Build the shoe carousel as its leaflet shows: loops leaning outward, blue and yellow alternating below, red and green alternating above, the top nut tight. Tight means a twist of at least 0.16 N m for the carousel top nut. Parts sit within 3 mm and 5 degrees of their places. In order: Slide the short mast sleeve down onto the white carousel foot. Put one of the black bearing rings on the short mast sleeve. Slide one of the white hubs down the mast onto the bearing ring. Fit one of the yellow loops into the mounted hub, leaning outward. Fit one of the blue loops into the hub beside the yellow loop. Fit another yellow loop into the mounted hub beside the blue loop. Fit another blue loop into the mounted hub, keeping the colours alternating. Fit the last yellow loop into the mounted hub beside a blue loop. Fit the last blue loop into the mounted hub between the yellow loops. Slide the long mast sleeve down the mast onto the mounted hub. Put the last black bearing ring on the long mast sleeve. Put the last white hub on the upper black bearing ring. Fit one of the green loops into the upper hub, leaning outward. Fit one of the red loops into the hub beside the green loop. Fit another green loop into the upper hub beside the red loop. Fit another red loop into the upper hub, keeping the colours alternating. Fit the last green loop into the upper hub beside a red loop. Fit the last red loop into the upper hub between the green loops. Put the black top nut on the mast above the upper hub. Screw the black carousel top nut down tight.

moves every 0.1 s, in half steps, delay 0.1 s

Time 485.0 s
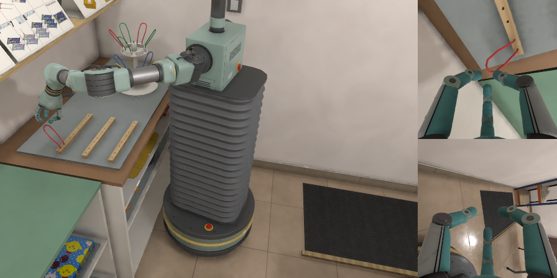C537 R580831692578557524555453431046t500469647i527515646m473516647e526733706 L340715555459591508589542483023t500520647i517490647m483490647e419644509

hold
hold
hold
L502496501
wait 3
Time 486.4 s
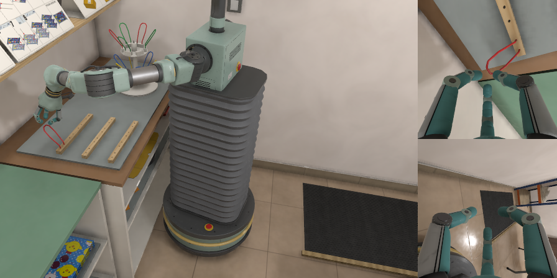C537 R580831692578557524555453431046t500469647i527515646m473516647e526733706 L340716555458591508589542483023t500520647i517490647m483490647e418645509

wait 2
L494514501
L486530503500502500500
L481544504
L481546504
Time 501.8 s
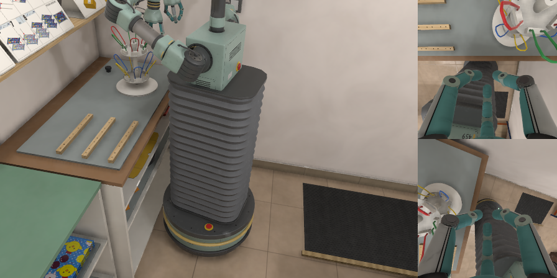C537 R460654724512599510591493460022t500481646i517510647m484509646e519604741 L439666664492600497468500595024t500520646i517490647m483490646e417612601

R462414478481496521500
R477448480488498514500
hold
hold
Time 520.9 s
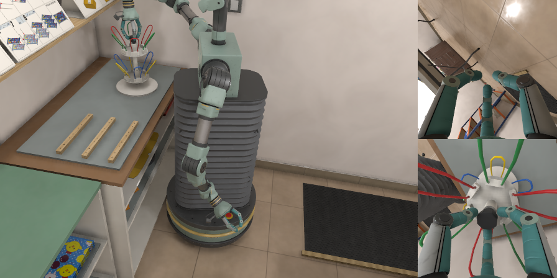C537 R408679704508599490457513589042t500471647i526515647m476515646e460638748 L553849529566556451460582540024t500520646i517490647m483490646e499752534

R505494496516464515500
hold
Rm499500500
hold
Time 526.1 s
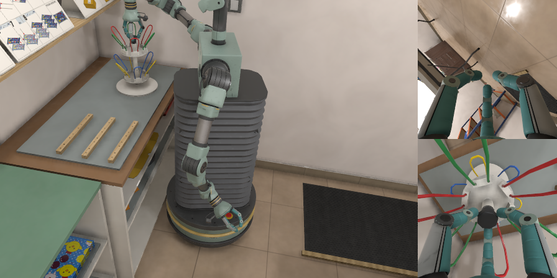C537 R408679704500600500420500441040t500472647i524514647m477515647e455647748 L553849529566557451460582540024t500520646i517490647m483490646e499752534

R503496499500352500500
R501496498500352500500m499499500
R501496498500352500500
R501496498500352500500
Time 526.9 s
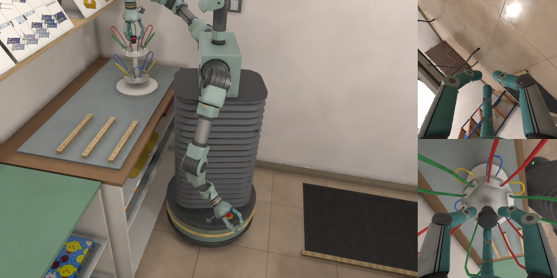C537 R408679704500600500558500418046t500469647i527515647m473515647e458641748 L553849529566557451460582540024t500520646i517490647m483490646e499752534

R503496499500352500500
R503496499500352500500
R503496499500352500500
R503498499499352502500
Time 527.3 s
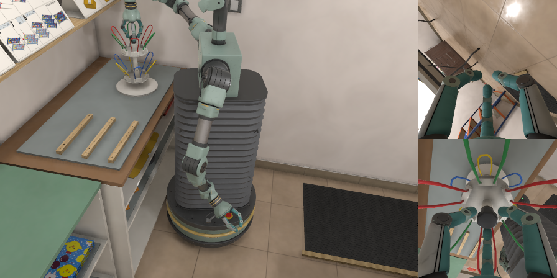C537 R408679704500600500598500483046t500469647i527515647m473515647e460638748 L553849529566557451460582540024t500520646i517490647m483490646e499752534

R503498499500352500500
R503498499500352500500
R501496498500352500500
R501496498500352500500
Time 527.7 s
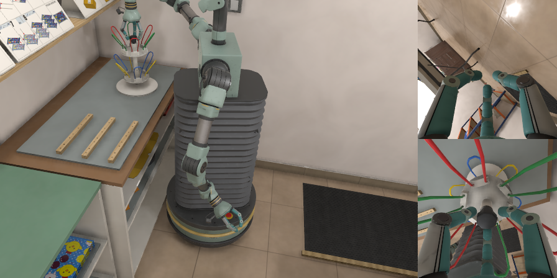C537 R408679704500600500582500557046t500469647i527515647m473515647e461636748 L553849529566557451460582540024t500520646i517490647m483490646e499752534

R501496498500352500500
R503498499500352500500
R503498499500352500500
R504498498500352500500
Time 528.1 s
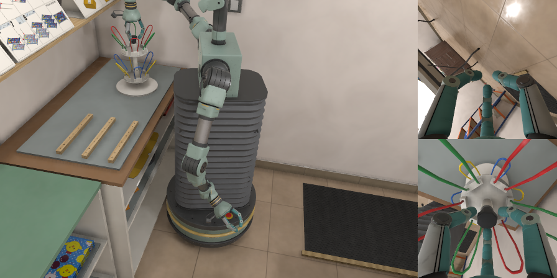C537 R408679704500600500518500598046t500469647i527515647m473515647e462634748 L553849529566557451460582540024t500520646i517490647m483490646e499752534

R504496498500358500500
R503496499500394500500
hold
hold
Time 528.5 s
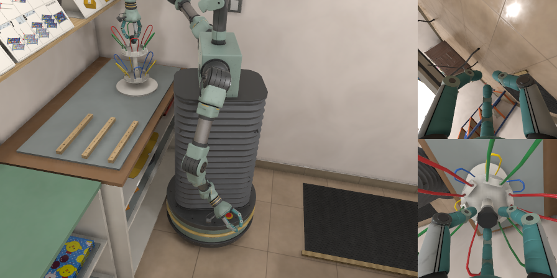C537 R408679704500600500443500582046t500469647i527515647m473515647e463632747 L553849529566557451460582540024t500520646i517490647m483490646e499752534

hold
hold
hold
R503498499500502500500t500505500i496498500m504498500
R503498499500504500500t500506500i495497500m505497500
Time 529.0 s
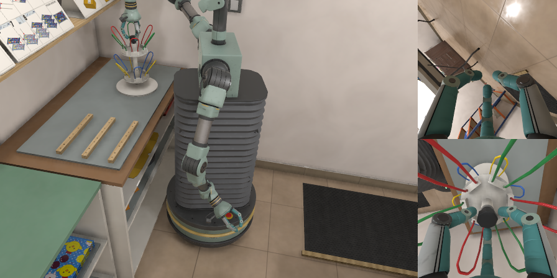C537 R408679704500600500438500578046t500469647i527515647m473515647e463632747 L553849529566557451460582540024t500520646i517490647m483490646e499752534

R503498499500506500500t500506500i495497500
R501498498500506500500i495497500m505497500
R501498498500506500500t500500499i499499500m505497500
R501498498500512500500t500504498i496498498m503498498
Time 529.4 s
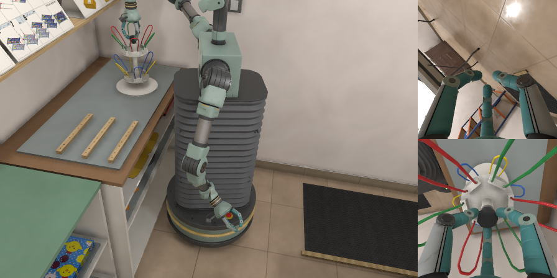C537 R408679704500600500440500580036t500474647i523513648m478513647e463632747 L553849529566557451460582540024t500520646i517490647m483490646e499752534

R503498499500548500500t500509497i491495496m508495496
R503498499500590500500t500512496i486493494m512493494
R503498499500624500500t500510497i489494496m509494496
R503498499500640500500t500509497m509494496
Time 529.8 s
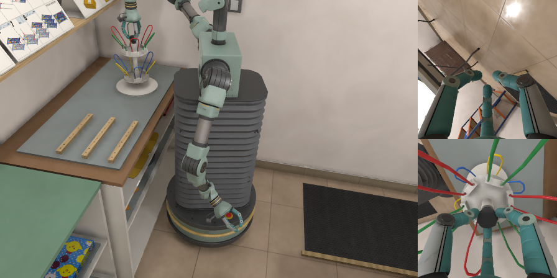C537 R408679704500600500456500590034t500475647i522512647m479513646e462633747 L553849529566557451460582540024t500520646i517490647m483490646e499752534

R503498499500646500500
R501498498502648501500i489494495m510493495
R501498498502648501500t500511496i488493495m511492495
R501498498500650500500t500512496i486492494m513492494
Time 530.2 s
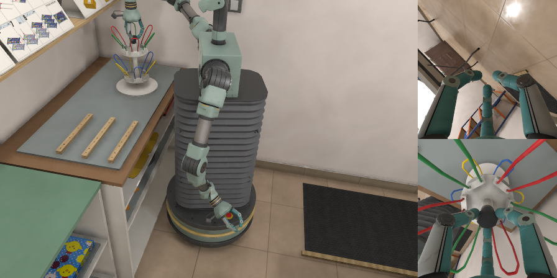C537 R408679704500600500528500596034t500475647i522512647m479513646e461635748 L553849529566557451460582540024t500520646i517490647m483490646e499752534

R503498499500650500500t500512495i486492493
R502498501500650500500m513491493
R502498501500650500500
R502498501500650500500e494508498
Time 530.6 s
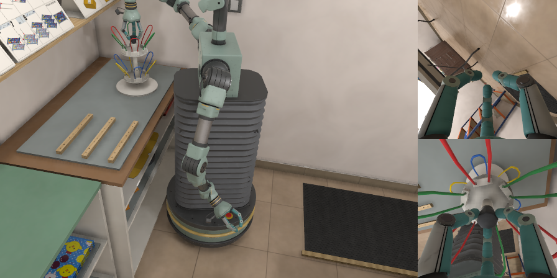C537 R408679704500600500588500548033t500476646i521513646m479513646e460637748 L553849529566557451460582540024t500520646i517490647m483490646e499752534

R503498499500650500500
R503496499500650500500
R503496499500650500500
R503498499500648500500
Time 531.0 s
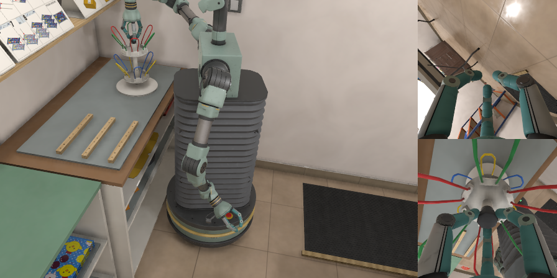C537 R408679704500600500596500471033t500476646i521513646m479512646e460639748 L553849529566557451460582540024t500520646i517490647m483490646e499752534

R503498499500648500500
R503498499500648500500
R503496499500650500500
R503498499500650500500
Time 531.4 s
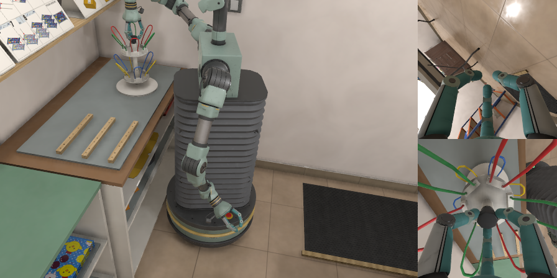C537 R408679704500600500548500412033t500476646i521513646m479512646e458641749 L553849529566557451460582540024t500520646i517490647m483490646e499752534

R503498499500650500500
R503498499500650500500
R503496499500650500500t500511496i487490494m514491494
R503498499500650500500
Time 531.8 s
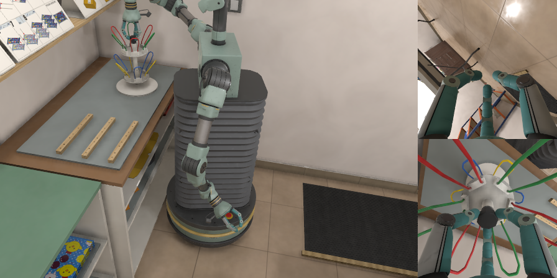C537 R408679704500600500471500404033t500476646i521513646m479513646e457644749 L553849529566557451460582540024t500520646i517490647m483490646e499752534

R503498499500650500500
R503498499500642500500
R503498499500606500500
hold
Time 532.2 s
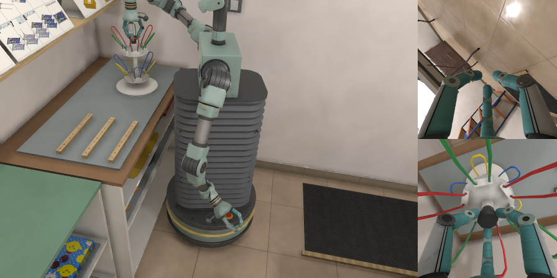C537 R408679704500600500408500461033t500475646i522512647m479513646e455648748 L553849529566557451460582540024t500520646i517490647m483490646e499752534

Rt500508497i490494496m509493496
hold
hold
hold
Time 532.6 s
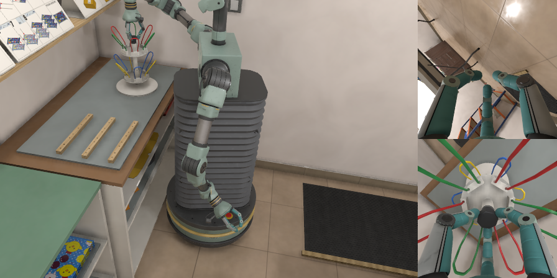C537 R408679704500600500402500478034t500475647i522512647m479513646e455649748 L553849529566557451460582540024t500520646i517490647m483490646e499752534

hold
R503498499500498500500t500504499i495497498m504496498
R503498499500490500500t500501500i499500500m501500500
R503498499500452500500t500498500i501501500m499501500
R503498499500410500500t500497500i502501500m498501500
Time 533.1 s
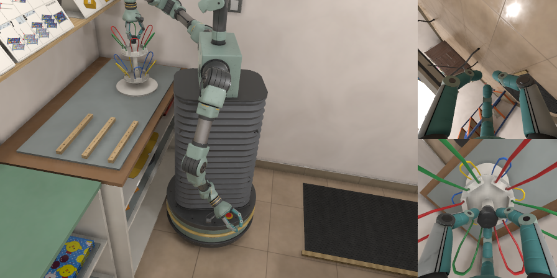C537 R408679704500600500404500472036t500474647i523514647m478513647e455648748 L553849529566557451460582540024t500520646i517490647m483490646e499752534

R503498499500376500500t500496500i504501500m497502500
R504496498500360500500t500496500i504501500m496502500
R502496497500354500500
R502496497500352500500i501501500
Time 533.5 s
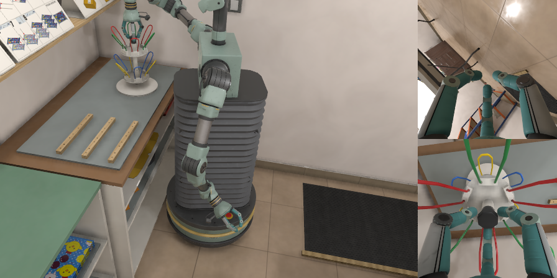C537 R408679704500600500435500424044t500470647i526515647m475515647e456646749 L553849529566557451460582540024t500520646i517490647m483490646e499752534

R501496498500350500500
R503496499500350500500
R503498499500350500500
R503498499500350500500
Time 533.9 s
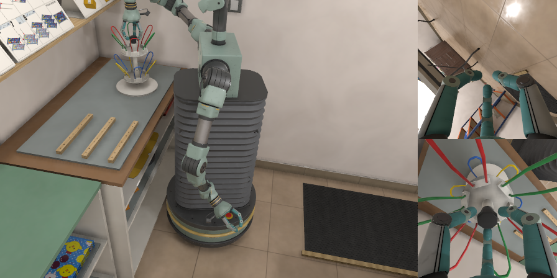C537 R408679704500600500508500400046t500469647i527515647m474516647e457643749 L553849529566557451460582540024t500520646i517490647m483490646e499752534

R503498499500350500500
R503496499500350500500
R503496499500350500500
R504496498500350500500
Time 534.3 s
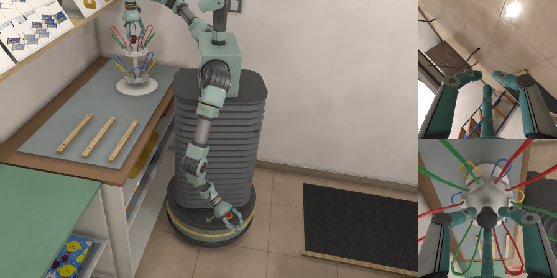C537 R408679704500600500582500443046t500469647i527515647m474516647e459639748 L553849529566557451460582540024t500520646i517490647m483490646e499752534

R501496498500350500500
R503498499500350500500
R503498499500350500500
R503498499500348500500
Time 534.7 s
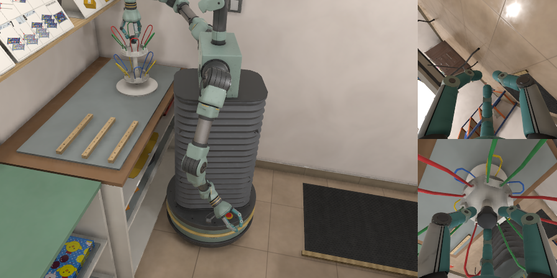C537 R408679704500600500600500509046t500469647i527516647m474516647e460637748 L553849529566557451460582540024t500520646i517490647m483490646e499752534

R503496499500348500500
R501496498500350500500
R501496498500350500500
R501498498500350500500
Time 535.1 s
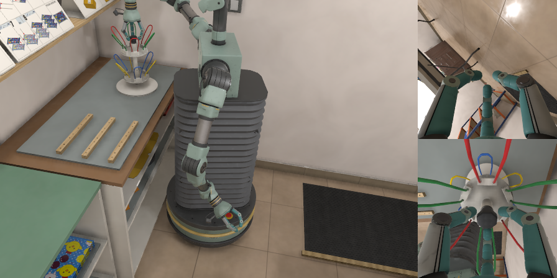C537 R408679704500600500555500583046t500469647i527516647m474516647e461635748 L553849529566557451460582540024t500520646i517490647m483490646e499752534

R503498499500350500500
R503498499500350500500
R503496499500350500500
R503496499500356500500
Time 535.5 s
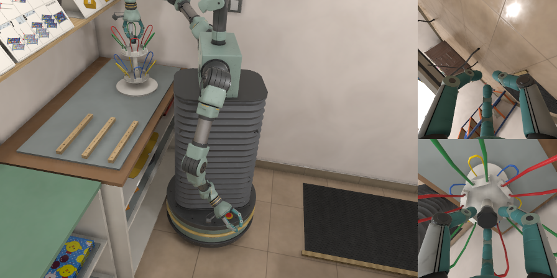C537 R408679704500600500489500599046t500469647i527516647m474516647e462633747 L553849529566557451460582540024t500520646i517490647m483490646e499752534

R503496499500394500500
R503498499500436500500
hold
hold
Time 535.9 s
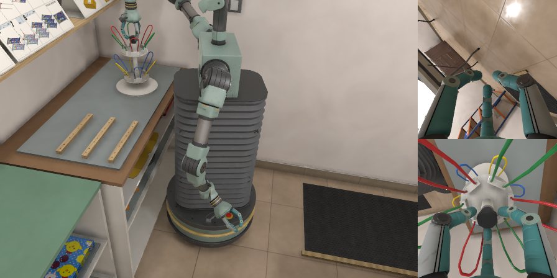C537 R408679704500600500439500579046t500469647i527516647m474516647e463632747 L553849529566557451460582540024t500520646i517490647m483490646e499752534

hold
hold
R503496499500502500500t500505500i496497500m504498500
R501496498500504500500t500506500i495497500m504497500
R501496498500506500500t500506500i495497500m504497500
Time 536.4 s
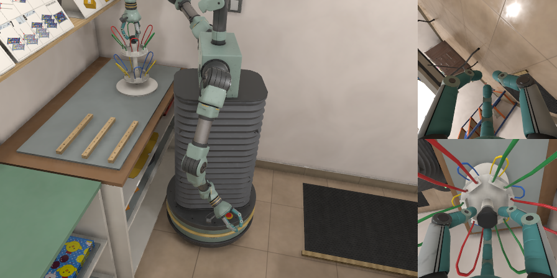C537 R408679704500600500437500578044t500470647i526515647m474515647e463632747 L553849529566557451460582540024t500520646i517490647m483490646e499752534

R502496497500506500500t500506500i495497500m504497500
R503498499500508500500t500500499i499500499m505497500
R503498499500514500500t500504498i495497498m504498498
R503498499500548500500t500508497i490494496m509495496
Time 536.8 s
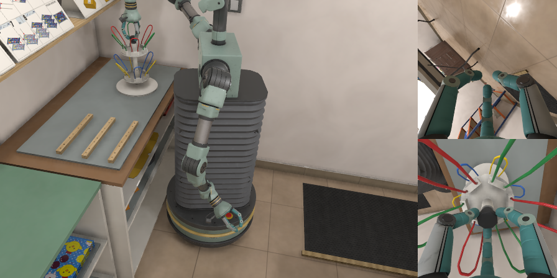C537 R408679704500600500440500580036t500474647i523513647m478513647e463632747 L553849529566557451460582540024t500520646i517490647m483490646e499752534

R503498499500590500500t500510497i488494495m509494495
R501498498500622500500
R503498499500640500500
R503496499500646500500
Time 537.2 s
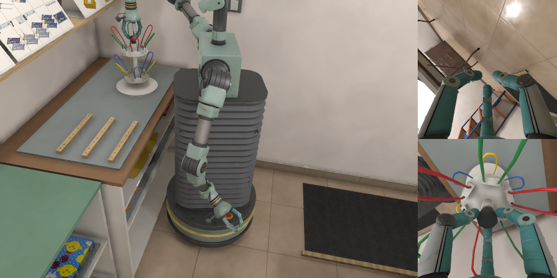C537 R408679704500600500480500598034t500475647i522512647m479513646e462633747 L553849529566557451460582540024t500520646i517490647m483490646e499752534

R503498499500648500500
R503496499502650501500t500510497i488493495m510493496
R503498499502650501500t500511496i486492494m511492495
R503498499502650501500t500512495i485492493m513491494
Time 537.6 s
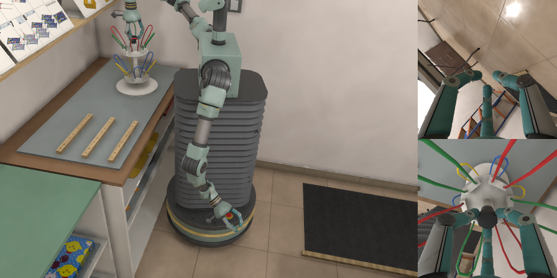C537 R408679704500600500546500589034t500475647i522512647m479513646e461635748 L553849529566557451460582540024t500520646i517490647m483490646e499752534

R503498499500650500500
R503498499500650500500
R503496499500650500500e493510500
R503498499500650500500
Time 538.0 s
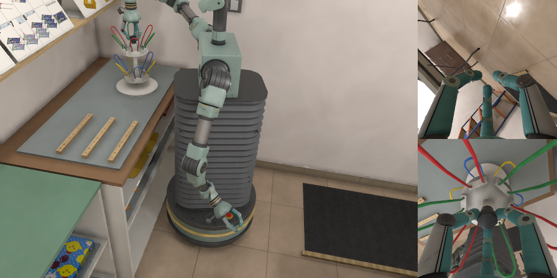C537 R408679704500600500595500530034t500475647i522512647m479513646e460638748 L553849529566557451460582540024t500520646i517490647m483490646e499752534

R503496499500650500500
R503498499500650500500
R503498499500650500500
R503496499500650500500
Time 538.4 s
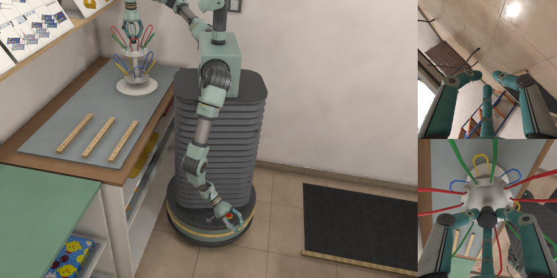C537 R408679704500600500588500453034t500476647i521513647m479513646e459639749 L553849529566557451460582540024t500520646i517490647m483490646e499752534

R503498499500648500500
R503498499500648500500
R503498499500648500500
R503496499500650500500
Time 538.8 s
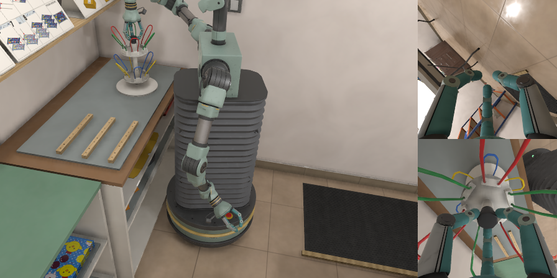C537 R408679704500600500520500402034t500476646i521513647m479513646e458643749 L553849529566557451460582540024t500520646i517490647m483490646e499752534

R503496499500650500500
R503498499500650500500
R503498499500650500500
R503498499500650500500
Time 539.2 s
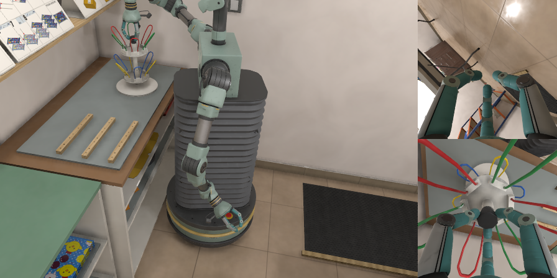C537 R408680704500600500445500417034t500476646i521513647m479513646e456646749 L553849529566557451460582540024t500520646i517490647m483490646e499752534

R503498499500642500500
R503498499500606500500
hold
R503496499500528500500
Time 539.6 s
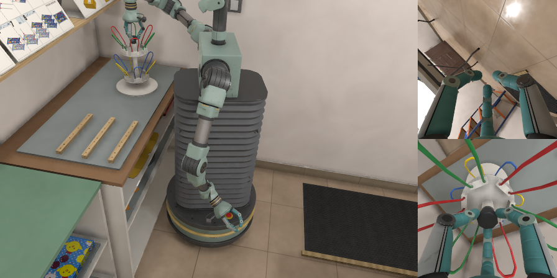C537 R408680704500600500404500471034t500476646i521513647m479513646e455649749 L553849529566557451460582540024t500520646i517490647m483490646e499752534

hold
Ri486491494m512490494
hold
hold
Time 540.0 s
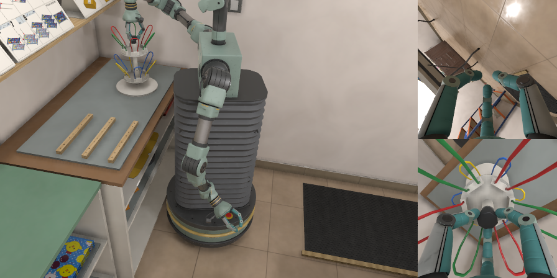C537 R408680704500600500402500478034t500476646i522513647m479513646e455649749 L553849529566557451460582540024t500520646i517490647m483490646e499752534

R503498499500498500500t500506498i493495497m506495497
R503498499500490500500t500501500i499500500m501500500
R503498499500452500500t500499500i501501500m499501500
R503498499500410500500t500497500i502501500m498501500
R501498498500376500500t500496500i503501500m497502500
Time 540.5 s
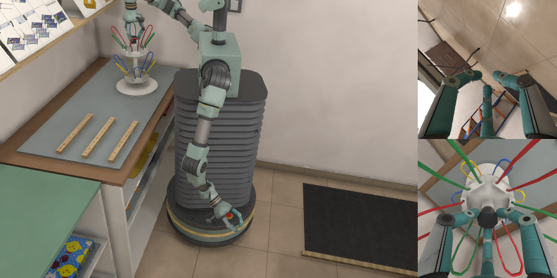C537 R408679704500600500405500467037t500474647i523514647m477514647e455649749 L553849529566557451460582540024t500520646i517490647m483490646e499752534

R501496498500358500500t500495500i504501500m496502500
R501496498500352500500
R501496498500350500500
R503496499500350500500
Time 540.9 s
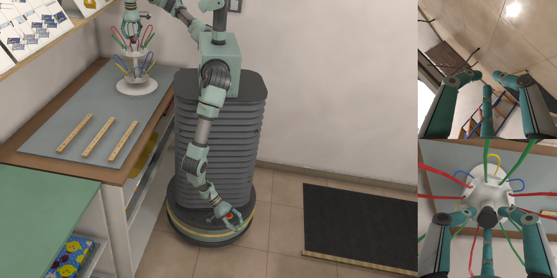C537 R408680704500600500451500413046t500469647i527515647m474516647e456646749 L553849529566557451460582540024t500520646i517490647m483490646e499752534

R503496499500350500500
R503496499500350500500
R504496498500350500500
R504498498500350500500
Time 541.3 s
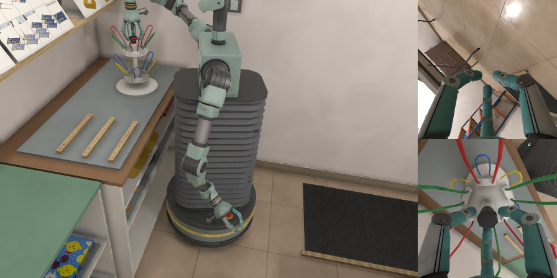C537 R408679704500600500537500407047t500469647i527515647m473516647e458642749 L553849529566557451460582540024t500520646i517490647m483490646e499752534

R504498498499350502500
R501498498499350502500
R503496499500350500500
R503496499500350500500
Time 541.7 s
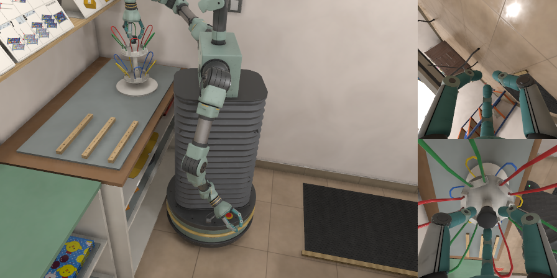C537 R408680704500600500588500452047t500469647i527515647m473516647e459640749 L553849529566557451460582540024t500520646i517490647m483490646e499752534

R503496499500348500500
R501498498500348500500
R501498498500348500500
R503498499500350500500
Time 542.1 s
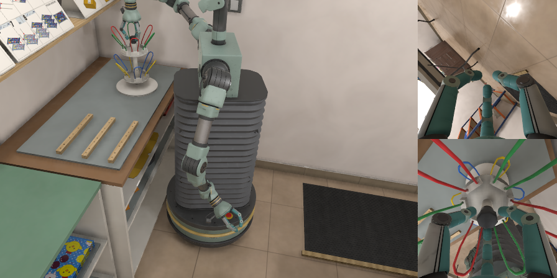C537 R408679704500600500595500530047t500469647i527515647m473516647e460637748 L553849529566557451460582540024t500520646i517490647m483490646e499752534

R503496499500350500500
R503496499500350500500
R503496499500350500500
R501496498499350502500
